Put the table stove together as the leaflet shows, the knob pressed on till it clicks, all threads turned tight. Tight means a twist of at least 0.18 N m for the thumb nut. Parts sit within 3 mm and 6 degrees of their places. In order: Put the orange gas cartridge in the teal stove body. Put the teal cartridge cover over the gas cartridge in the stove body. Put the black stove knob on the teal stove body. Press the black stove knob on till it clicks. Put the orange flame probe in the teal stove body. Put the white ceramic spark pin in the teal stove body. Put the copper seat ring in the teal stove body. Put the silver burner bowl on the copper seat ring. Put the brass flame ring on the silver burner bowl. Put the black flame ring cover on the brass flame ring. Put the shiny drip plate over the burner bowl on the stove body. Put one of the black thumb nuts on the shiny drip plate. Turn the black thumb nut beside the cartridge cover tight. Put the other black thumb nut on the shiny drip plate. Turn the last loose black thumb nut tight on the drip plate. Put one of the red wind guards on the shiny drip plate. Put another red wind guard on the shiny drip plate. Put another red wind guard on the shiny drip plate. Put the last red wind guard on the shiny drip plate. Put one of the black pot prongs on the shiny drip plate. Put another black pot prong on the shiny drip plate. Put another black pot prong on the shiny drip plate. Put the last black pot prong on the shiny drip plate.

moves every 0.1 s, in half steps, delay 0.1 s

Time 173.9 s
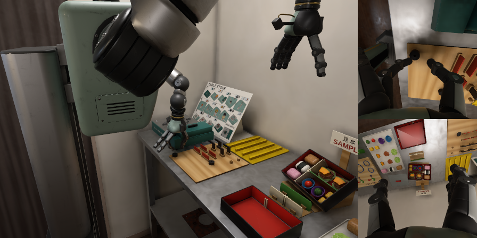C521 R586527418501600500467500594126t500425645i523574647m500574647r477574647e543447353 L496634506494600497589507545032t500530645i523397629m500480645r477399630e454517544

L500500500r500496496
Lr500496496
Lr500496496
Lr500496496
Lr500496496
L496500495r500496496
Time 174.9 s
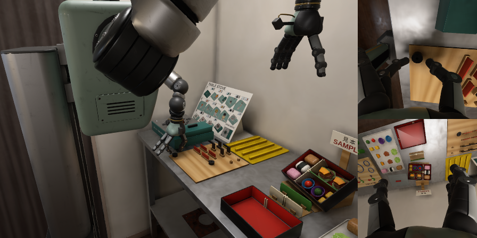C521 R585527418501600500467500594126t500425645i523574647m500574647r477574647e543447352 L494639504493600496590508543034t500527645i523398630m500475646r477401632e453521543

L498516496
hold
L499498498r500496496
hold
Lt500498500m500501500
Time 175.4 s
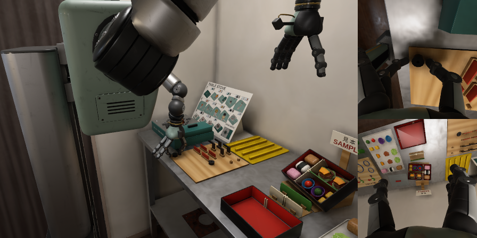C521 R586527418500600500467500594126t500425645i523574647m500574647r477574647e543447352 L494641504494600496590508542034t500527645i523398630m500475646r477402633e453522543

Lt500495500m500504500r500496496
Lt500495500
Lt500495500m500504500
Lt500495500m500504500
Lt500495500m500504500
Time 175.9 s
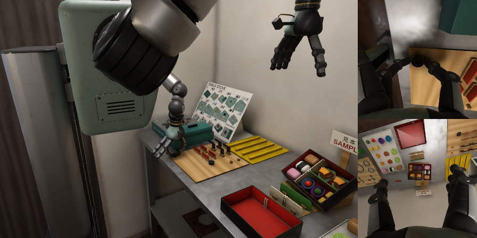C521 R586527418500600500467500594126t500425645i523574647m500574647r477574647e543447352 L494641504494600496590508542025t500522645i523398630m500479646r477402633e453522543

Lt500499500m500501500
Lt500494498i500501500m500510497r500497497
Lt500488495i500504503m500519492r500500499
Lt500484493i500507505m500524489r500503503
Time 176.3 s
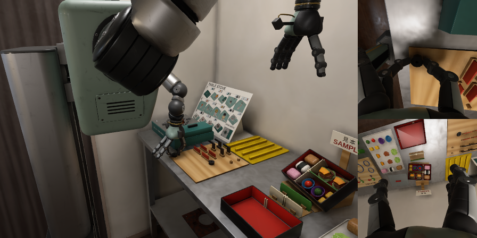C521 R586527418500600500467500594126t500425645i523574647m500574647r477574647e543447352 L494641504494600496590508542022t500520645i523400631m500481646r477402634e453522543

Li500506505m500522490r500504503
Lt500484494i500504503m500523491r500504503
Li500502501r500504503
Li500502501r500505503
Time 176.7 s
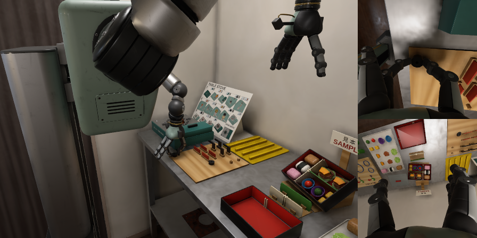C521 R586527418500600500467500594126t500425645i523574647m500574647r477574647e543447352 L494641504494600496590508542020t500519644i523409638m500481646r477407637e453522543

Li500503502r500503502
L499494498i500505503m500524490r500502501
L501474502r500504502
L506450508
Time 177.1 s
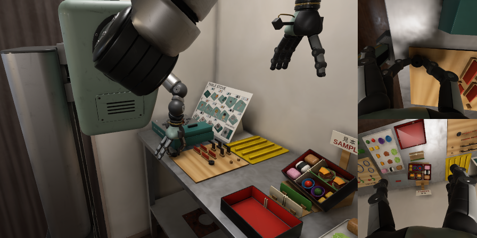C521 R586527418500600500467500594126t500425645i523574647m500574647r477574647e543447352 L494640504493600496590508542020t500519644i523413641m500481646r477411640e452521543

L515430528i500503501r500504502
L523418551r500504502
L531414569500502500500i500503501r500504502
L538418584i500504502r500504502
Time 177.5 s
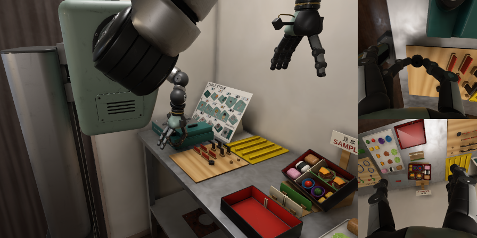C521 R585527418500600500467500594126t500425645i523574647m500574647r477574647e543447352 L498625513494600496591507542020t500519644i523417643m500481646r477417643e445515544

L545438594i500505502r500504502
L548456601501502502500
L547474599e537484499
L547484597500502500500e546486499
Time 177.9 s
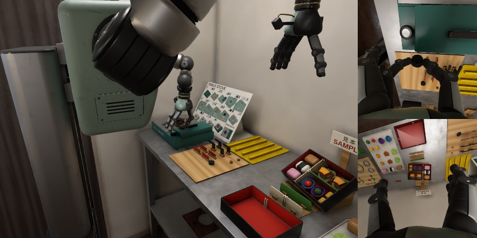C521 R585527418501600500467500594126t500425645i523574647m500574647r477574647e543447352 L508613534494600496591508540020t500519644i523422645m500481646r477421645e448511544

L546492602502502499500
L550498609502504499500
L549506607
L548512606502502499500
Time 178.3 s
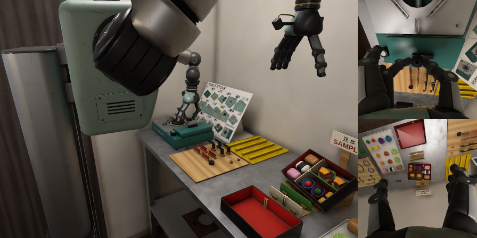C521 R586527418501600500467500594126t500425645i523574647m500574647r477574647e543447352 L517612554493600495592508539020t500519644i523422645m500481646r477421645e457510543

L539520586
L528526562504502498500
L513530534
L502530514
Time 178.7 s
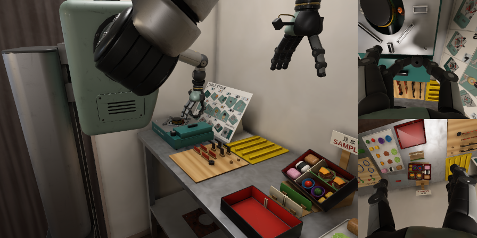C521 R586528418500600500467500594126t500425645i523574647m500574647r477574647e543447352 L527618574494600495593508537020t500519644i523422645m500481646r477421645e476515538

L499518503
hold
hold
hold
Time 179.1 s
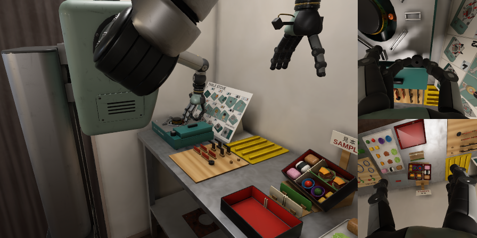C521 R585527418501600500467500594126t500425645i523574647m500574647r477574647e543447352 L527622575494600496593507537020t500519644i523422645m500481646r477421645e478517537

hold
hold
L498496495
hold
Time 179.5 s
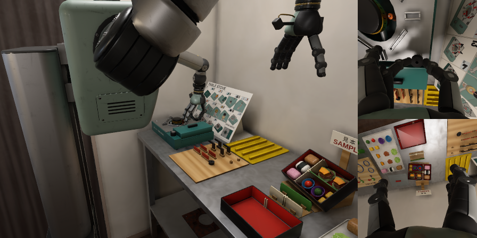C521 R586527418500600500467500594126t500425645i523574647m500574647r477574647e543447352 L528622575494600496593507537020t500519644i523422645m500481646r477421645e478517537

hold
hold
L504504500
L511510504499500498500
L508506503
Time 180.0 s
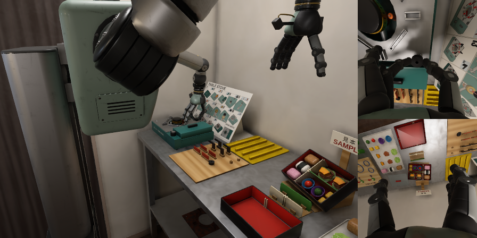C521 R585527418501600500467500594126t500425645i523574647m500574647r477574647e543447352 L528623576494600496593507537020t500519644i523422645m500481646r477421645e480519536

hold
L497496497500500500500
L496496495
hold
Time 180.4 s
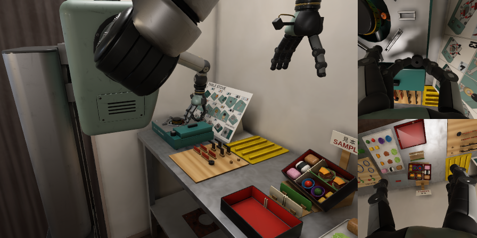C521 R586528418500600500467500594126t500425645i523574647m500574647r477574647e543447352 L529624576495600495593507537020t500519644i523422645m500481646r477421645e481519536

L496500495
L497504497499500498500
L498506496
L498508496
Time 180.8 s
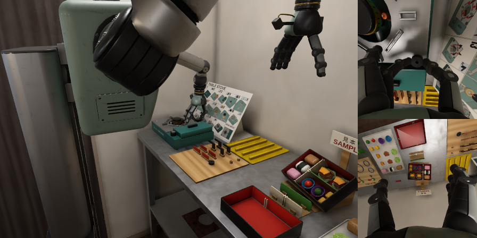C521 R586527418500600500467500594126t500425645i523574647m500574647r477574647e543447352 L529624576495600495593506537020t500519644i523422645m500481646r477421645e481520536

L498506495
L498504495
hold
hold
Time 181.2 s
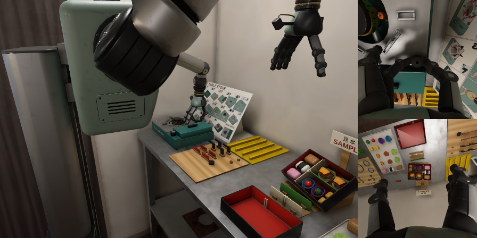C521 R586528418500600500467501594126t500425645i523574647m500574647r477574647e543447352 L529626576495600495593506537020t500519645i523422645m500482646r477421645e481520536

L498498495500522500500
L498498495500544500500
L498498495500550500500
L498498495500550500500
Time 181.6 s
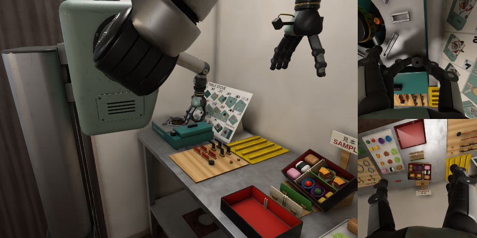C521 R586527418501600500467500594126t500425645i523574647m500574647r477574647e543447352 L529626576495600496598506517020t500519645i523422645m500482646r477421645e481519535

L497498493500546500500
L497498493501536502500
L498498495501522502500
L498498495500508500500
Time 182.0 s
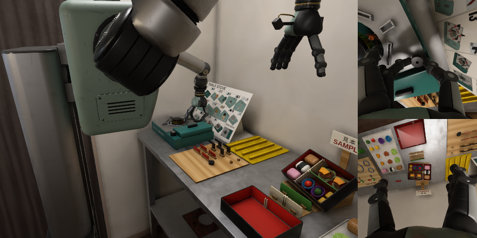C521 R586527418500600500467501594126t500425645i523574647m500574647r477574647e543447352 L529626576494600498599506489020t500519645i523422645m500482646r477421645e482518536

hold
hold
L496496495t500488496m500518493r500501500
Lt500496499m500506498
Lt500501500m500499500r500499500
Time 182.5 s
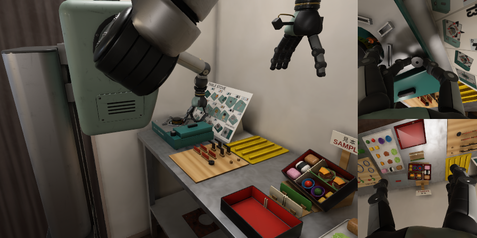C521 R586527418500600500467500594126t500425645i523574647m500574647r477574647e543447352 L529626576494600498599506485020t500520645i523422645m500481646r477422645e482518536

Lr500499500
Lt500501500
Lm500499500
Lt500503500m500497500
L498496496500496500500m500496500
L498496496500476500500t500503499m500498500
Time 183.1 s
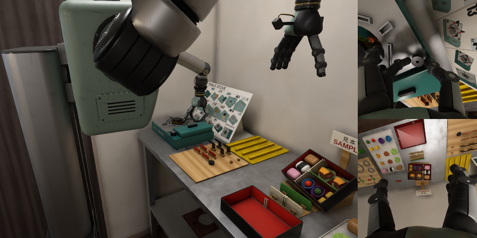C521 R586527418501600500467500594126t500425645i523574647m500574647r477574647e543447352 L529626576493600498599506486027t500523645i523422645m500478646r477421645e481518536

L497498497502456499500i500494497r500495497
L497498497503448501500t500501500i500487493r500487493
L496498495501446502500i500486492r500483489
L498498496500446500500i500487492r500488492
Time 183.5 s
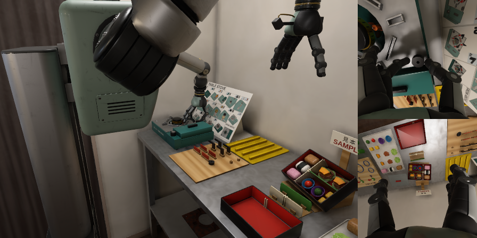C521 R585527418501600500467500594126t500425645i523574647m500574647r477574647e543447352 L529626576494600496597507523030t500525645i523412640m500477646r477409639e482520535

L496500495500450500500i500489493m500499500r500494496
L497498497502470499500i500491494r500495496
Li500493494
Li500496496r500494495
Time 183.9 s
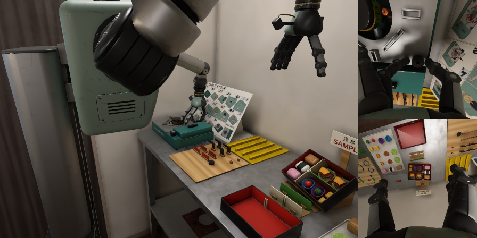C521 R586527418500600500467500594126t500425645i523574647m500574647r477574647e543447352 L529626576495600495589507545031t500525645i523400632m500476646r477403634e481521535

L498496495500500500500t500501500r500494495
hold
L494496496
L473498503501500502500
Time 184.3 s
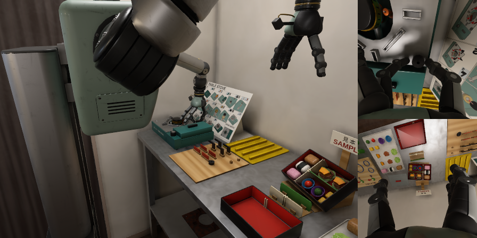C521 R586527418500600500467500594126t500425645i523574647m500574647r477574647e543447352 L528626576495600495589507545032t500526645i523398629m500476646r477398630e481521536

L458498508
L484498499
L518500481t500496499
L521498455t500495499
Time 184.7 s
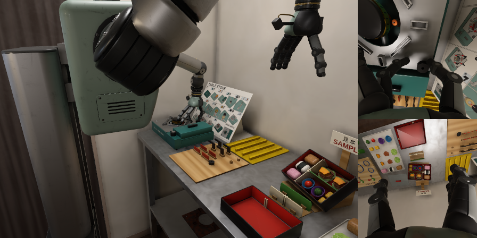C521 R585527418501600500467501594126t500425645i523574647m500574647r477574647e543447352 L527626577494600495589507545035t500529645i523398629m500476646r477398630e479521536

L505498447t500495499
L517496475t500494499
L544498511t500494499
L536496525
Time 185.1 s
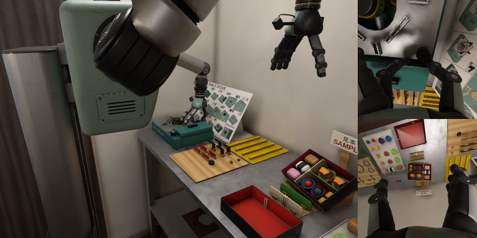C521 R585527418501600500467500594126t500425645i523574647m500574647r477574647e543447352 L532626572494600495589508545031t500525645i523398629m500476646r477398630e484522534

L491496524t500499500
L468496530t500502500e503504501
L476498544e540526471
L491496537m500504500e550530464
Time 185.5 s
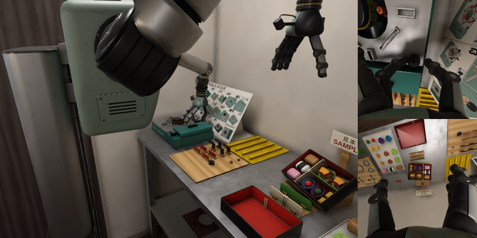C521 R585527418501600500467500594126t500425645i523574647m500574647r477574647e543447352 L530627580494600495589508545034t500525645i523398629m500473647r477398630e489525530

L476496504e484494514
L453496479m500502500e421460553
L455494470
L497494469
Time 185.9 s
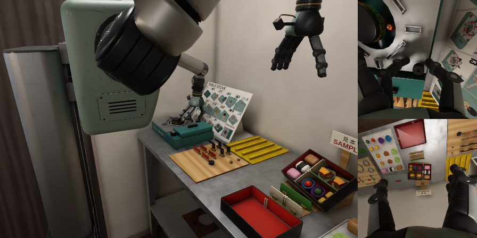C521 R586528418500600500467500594126t500425645i523574647m500574647r477574647e543447352 L524627579494600496589508545031t500526645i523398629m500476647r477398630e478520537

L529494467
L524498447t500498500
L515498445t500496500
L527498483t500495500
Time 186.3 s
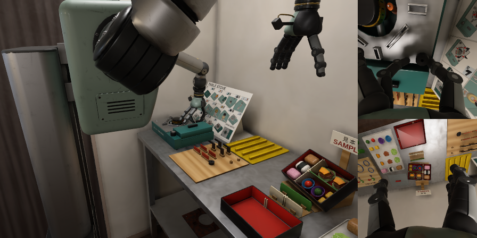C521 R586528418500600500467500594126t500425645i523574647m500574647r477574647e543447352 L528626571494600496589507545034t500528645i523398629m500476647r477398630e477518538

L546496519e595524452
L517496527e563514469
L478494530
L473498541t500501500
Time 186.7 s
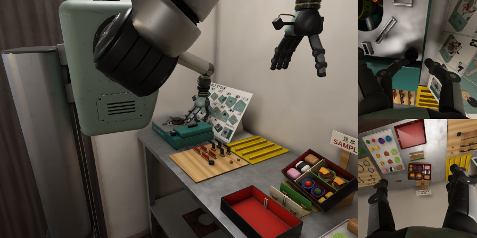C521 R586528417500600500467500594126t500425645i523574647m500574647r477574647e543447352 L532626576493600495589508545033t500525645i523398629m500474647r477398630e486520533

L486498546
L476500515
L453500479m500503499e433486541
L455494468500500500500e425484543
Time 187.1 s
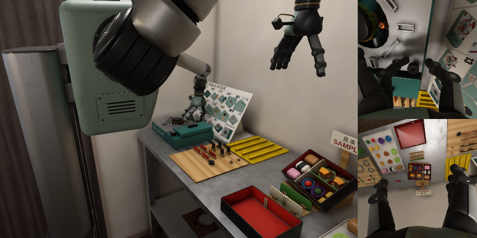C521 R586528418500600500467500594126t500425645i523574647m500574647r477574647e543447352 L526627580494600495589508545032t500526645i523398629m500476647r477398630e482522535

L495492469e481500506
L528496465
L524498447
L511496447t500496499
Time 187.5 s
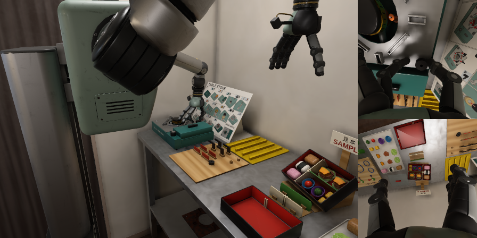C521 R586527418501600500467501594126t500425645i523574647m500574647r477574647e543447352 L528627574494600495589507545035t500530646i523398629m500477646r477398630e478521537

L524496480t500494498m500499500
L547496516e599522448
L527496525t500497499
L483494525t500499500
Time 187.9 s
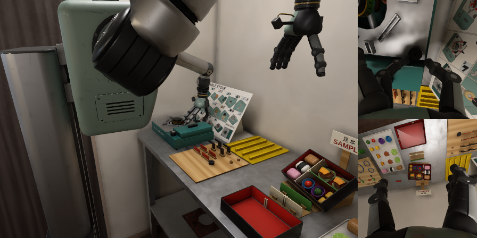C521 R585527418501600500467500594126t500425645i523574647m500574647r477574647e543447352 L534626574494600495589508545031t500524644i523398629m500476646r477398630e488523532

L468500532t500501500
L483498545t500501501m500501500e549534462
L493496532m500504500
L475496498t500501501
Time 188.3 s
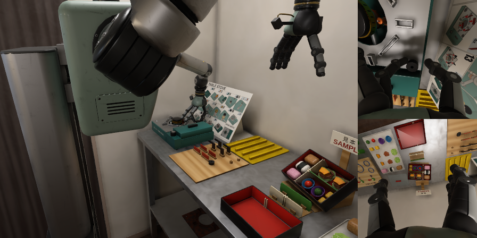C521 R585527418501600500467501594126t500425645i523574647m500574647r477574647e543447352 L530627582494600494589508545032t500525645i523398629m500475647r477398630e492526528

L451498474m500501500e414458557
L460492470
L499494470
L528496465
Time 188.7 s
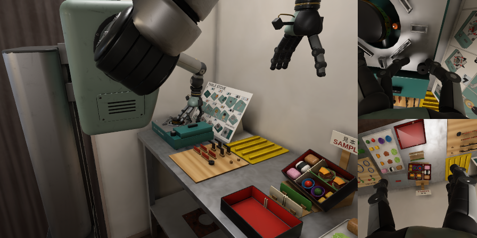C521 R585527418501600500467501594126t500425645i523574647m500574647r477574647e543447352 L524626578494600496589507546033t500527646i523398629m500476647r477398630e478520537

L525498445t500498499
L514498448
L530498484t500495498
L546496519t500496499e596522450
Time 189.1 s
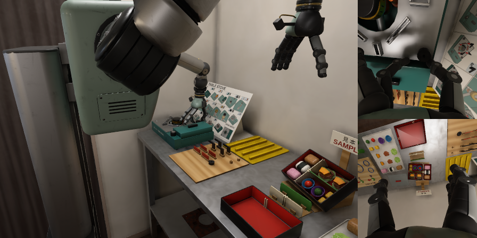C521 R586528417500600500467500594126t500425645i523574647m500574647r477574647e543447352 L529626571493600495589508545033t500527645i523398629m500476647r477398630e477519537

L516496526e558514467
L476494529
L470500540t500500501
L486498546502500499500t500501500
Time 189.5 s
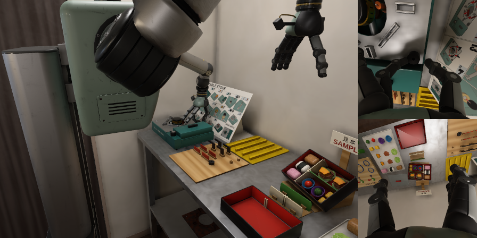C521 R586527418500600500467500594126t500425645i523574647m500574647r477574647e543447352 L530627579493600494589509545034t500525645i523398629m500472647r477398630e488522532

L481496515m500504499
L459498483
L448496469
L483494468e466496518
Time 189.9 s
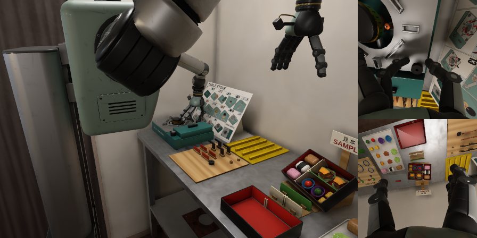C521 R586528418500600500467500594126t500425645i523574647m500574647r477574647e543447352 L524627579494600495589508545032t500526645i523398629m500476646r477398630e478520537

L526494471
L528498454
L512498440t500497500
L519498469
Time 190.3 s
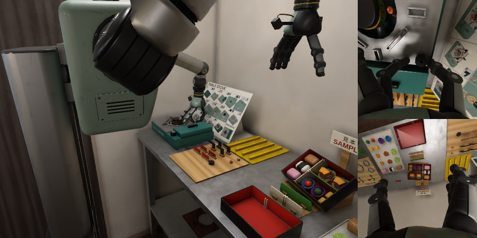C521 R586528418500600500467500594126t500425645i523574647m500574647r477574647e543447352 L528626572494600496589507545035t500529645i523398629m500476646r477398630e476520538

L544498509t500495499
L534496526t500497500e586520452
L488496523t500499500
L470496531
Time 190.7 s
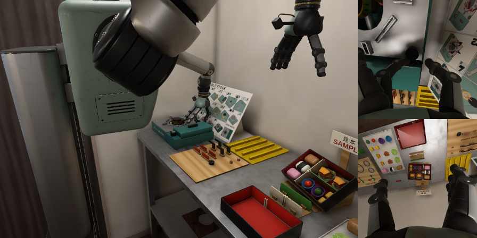C521 R586528418500600500467500594126t500425645i523574647m500574647r477574647e543447352 L533626575493600495589508545032t500525645i523398629m500475647r477398630e486522533

L480500548t500501500e546536466
L488498536e540526471
L473494499
L448496473
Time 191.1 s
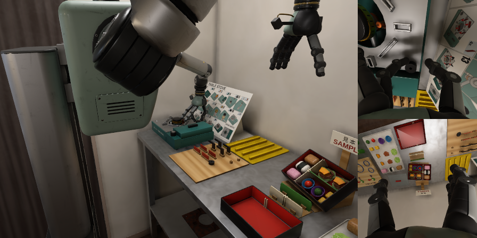C521 R586528418500600500467500594126t500425645i523574647m500574647r477574647e543447352 L528627581493600495589508545032t500526645i523398629m500476646r477398630e487523532

L464494468
L506494471
L529496463
L522498442
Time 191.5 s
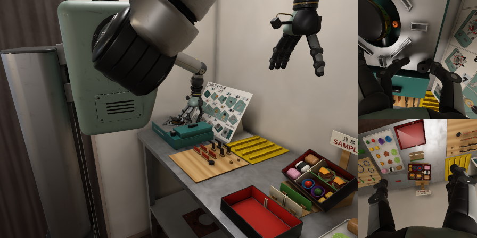C521 R585527418501600500467501594126t500425645i523574647m500574647r477574647e543447352 L527626576494600496589507546035t500529646i523398629m500476646r477398630e479519537

L513498452t500496499
L534498493t500494499
L544496524t500496499e596522450
L507496525e546508475
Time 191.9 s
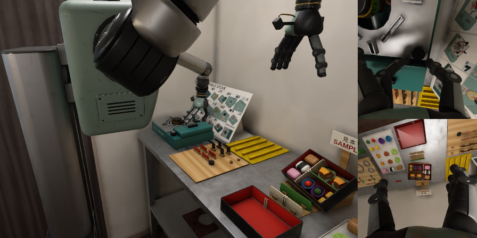C521 R585527417501600500467500594126t500425645i523574647m500574647r477574647e543447352 L533627573493600495589508545031t500525645i523398629m500476646r477398630e487520533

L474496529t500501500e501508497
L474498545t500501500e526532479
L484498542
L472498506m500505499
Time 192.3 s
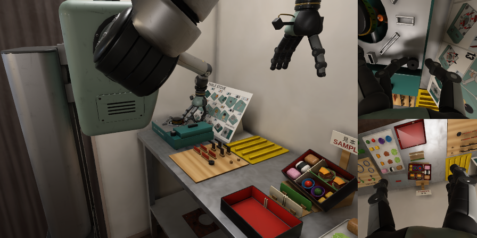C521 R585527418501600500467501594126t500425645i523574647m500574647r477574647e543447352 L530627582494600495589508545033t500525645i523398629m500474647r477398630e490524530

L447500476m500503500e420482547
L464494468m500501500e435490536
L508492470
L528496461m500499500
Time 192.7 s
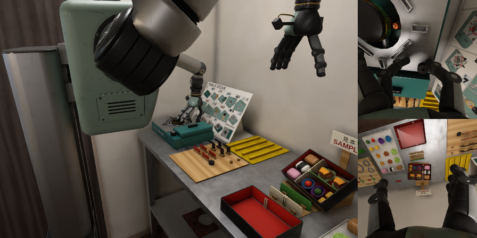C521 R585527418501600500467501594126t500425645i523574647m500574647r477574647e543447352 L525626578494600496589507546033t500527645i523398629m500477647r477398630e478521537

L519498441t500498500
L502498460t500496500
L502498510498494501500t500494499
L504498533
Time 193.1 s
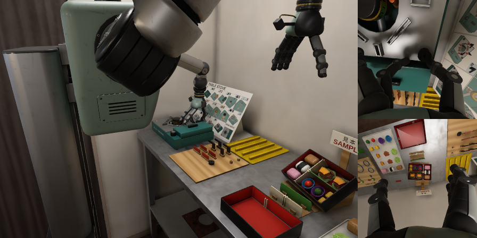C521 R586528417500600500467500594126t500425645i523574647m500574647r477574647e543447352 L529626573494600495588508547034t500527645i523398629m500476647r477398630e479521536

L503498521500496500500t500495499
hold
Lt500499500
Lt500501500
